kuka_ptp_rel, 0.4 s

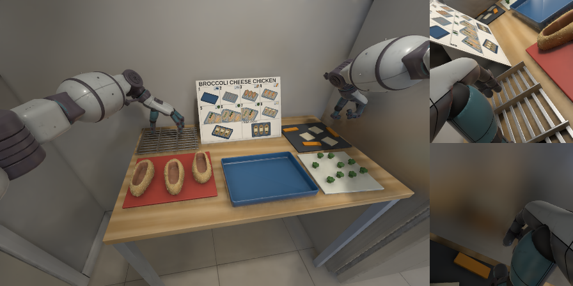R joints -36 137 26 53 95 -71 101, 840 -735 965, 0 -1 -100, -11 -99 1, 21, tips 24 30 133, 25 87 135, 8 54 93. L joints 115 23 -89 45 122 -75 -73, 931 120 928, 0 1 -100, 0 100 1, 108, tips 22 6 153, 30 -122 154, 6 -123 154. Torso joints 406. Base. Camera 232 -13 1370, 78 -11 -61, -14 -99 0

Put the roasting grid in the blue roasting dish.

R: PTP_REL {A1 0.08, A2 -0.04, A3 -0.03, A4 0.11, A5 -0.04, A6 0.00, A7 0.05}
R: GRIP(20.8)
L: PTP_REL {A1 -1.76, A2 -0.33, A3 0.61, A4 -0.72, A5 -0.81, A6 0.81, A7 -1.06}
